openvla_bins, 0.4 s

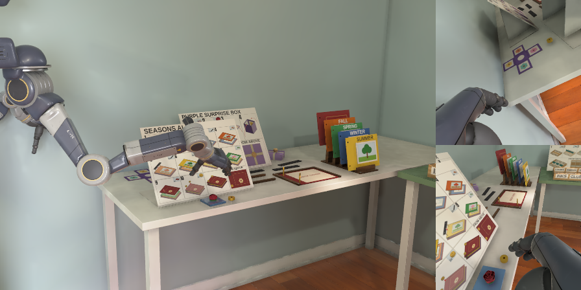R -33 86 1510, -28 65 71, 88 -13 47, 96, tips 15 -12 123, 21 106 124, 4 106 125, -13 107 122, -28 104 102. L -664 12 1738, 7 97 21, -75 19 -63, 96, tips 15 12 123, 21 -106 124, 4 -106 125, -13 -107 122, -28 -104 102. Base. Camera 568, 0 -98 -22

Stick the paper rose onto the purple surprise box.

126 133 122 121 123 129 255 128 128 128 128 128 128 128 128 128 128 128 128 128 128 128 128 128 128 128 128 128 255 128 128 128 128 128 128 128 128 128 128 128 128 128 128 128 128 128 128
